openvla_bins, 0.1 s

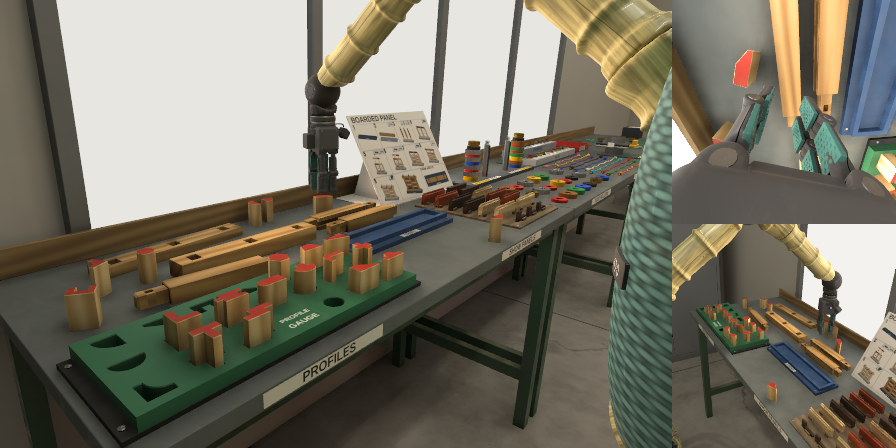R -33 -104 1189, 0 96 29, 42 26 -87, 36. Base. Camera 354, 1 -96 -29

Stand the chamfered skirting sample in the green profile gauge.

126 126 143 128 128 128 82 128 128 128
